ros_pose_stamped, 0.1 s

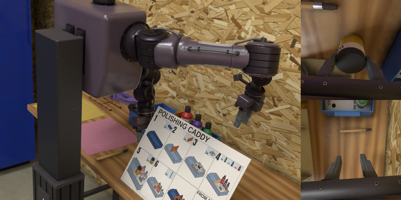R 472 -312 221, 0 21 -98, 100 0 0, 40. L 264 -49 67, -3 -27 -96, 99 -11 0, 61. Base. Camera -707 -1033 846, 64 66 -39, 74 -67 8
right_pose: {position: {x: 0.4717, y: -0.3118, z: 0.2214}, orientation: {x: -0.702, y: -0.704, z: -0.074, w: 0.075}}
right_gripper: {position: 0.0398}
left_pose: {position: {x: 0.2641, y: -0.0486, z: 0.0669}, orientation: {x: 0.738, y: 0.661, z: -0.101, w: 0.091}}
left_gripper: {position: 0.0614}
base: {forward: 0.0000, left: 0.0000, turn_left: 0.000}

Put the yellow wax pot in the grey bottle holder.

right_pose: {position: {x: 0.4716, y: -0.3118, z: 0.2215}, orientation: {x: -0.702, y: -0.704, z: -0.074, w: 0.075}}
left_pose: {position: {x: 0.2650, y: -0.0482, z: 0.0747}, orientation: {x: 0.738, y: 0.661, z: -0.101, w: 0.091}}
left_gripper: {position: 0.0516}
